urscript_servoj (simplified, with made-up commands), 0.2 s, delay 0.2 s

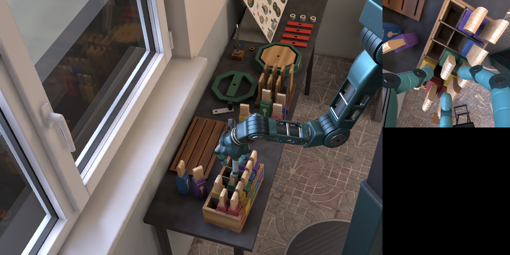R joints -77 13 105 -26 -82 -146, 226 399 206, 5 4 -100, -79 -61 -7, 45, tips 0 -31 152, 26 15 152, -27 16 152. Torso joints 811. Base. Camera -703 859 1527, 64 -23 -73, -42 -90 -9
servoj([-1.3503, 0.2205, 1.8383, -0.4612, -1.4397, -2.5404])
rq_move(177)
set_thumb([0.000, -0.031, 0.152])
set_index([0.026, 0.015, 0.152])
set_middle([-0.027, 0.016, 0.152])
set_torso([0.811])
set_base([0.000, 0.000, 0.0000])

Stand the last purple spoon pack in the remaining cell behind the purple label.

servoj([-1.3122, 0.5212, 1.4257, -0.6334, -1.5373, -2.1962])
rq_move(178)
set_thumb([0.000, -0.030, 0.152])
set_middle([-0.026, 0.016, 0.152])
set_base([0.000, 0.000, 0.0002])
